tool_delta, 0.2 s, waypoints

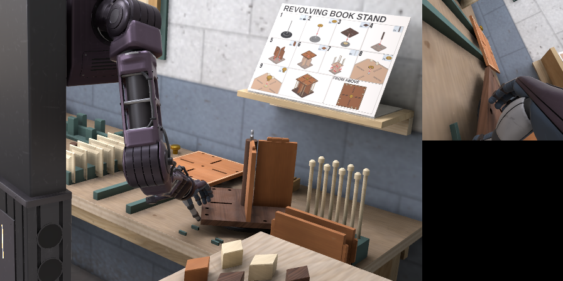R 9 643 1591, 44 86 26, 9 -33 94, 50, tips 13 7 105, 18 70 106, 3 71 105, -11 71 102, -23 73 92. Base. Camera 696, 2 27 96, 100 -6 0

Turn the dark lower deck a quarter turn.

R464475506499511507501t499500500i500500500m500500500r500500500l500500500 B500500500
